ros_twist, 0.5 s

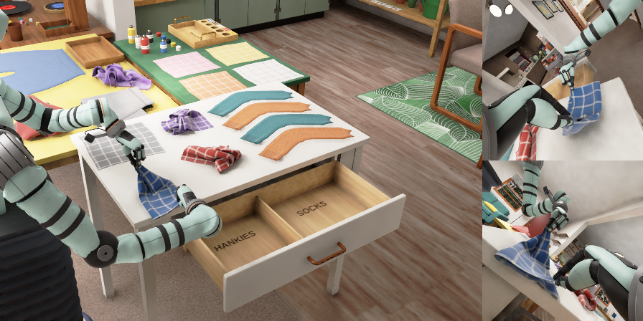R 507 -164 881, 9 70 -71, 9 70 71, 0, tips 8 36 104, 15 39 104, 5 38 53. L 436 -23 947, 10 -15 -98, -58 79 -18, 0, tips 12 -32 106, 14 -44 106, 6 -38 53. Base. Camera -6 -1324 1853, 45 71 -55, 85 -52 2

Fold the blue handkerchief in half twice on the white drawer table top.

right_twist: {linear: {x: -0.008, y: 0.003, z: 0.011}, angular: {x: -0.04, y: 0.01, z: 0.03}}
right_gripper: {position: 0.000}
right_thumb: {thumb_x: 0.000, thumb_y: 0.000, thumb_z: 0.000}
right_index: {index_x: 0.000, index_y: 0.000, index_z: 0.000}
right_middle: {middle_x: 0.000, middle_y: 0.000, middle_z: 0.000}
left_twist: {linear: {x: 0.000, y: 0.000, z: 0.000}, angular: {x: 0.00, y: 0.00, z: 0.00}}
left_gripper: {position: 0.000}
left_thumb: {thumb_x: 0.000, thumb_y: 0.000, thumb_z: 0.000}
left_index: {index_x: 0.000, index_y: 0.000, index_z: 0.000}
left_middle: {middle_x: 0.000, middle_y: 0.000, middle_z: 0.000}
cmd_vel: {linear: {x: 0.000, y: 0.000}, angular: {z: 0.000}}
